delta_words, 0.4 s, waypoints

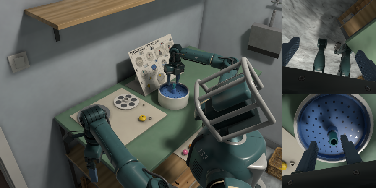R 188 823 1271, -1 100 1, 95 0 31, 45. L -144 696 561, 0 100 0, 15 0 99, 110. Base. Camera 964, 0 58 81, 100 0 0

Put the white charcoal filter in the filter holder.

R left 152 down 20 near 12 tipnear 1 ccw 16 open 12 L right 0 B500500500
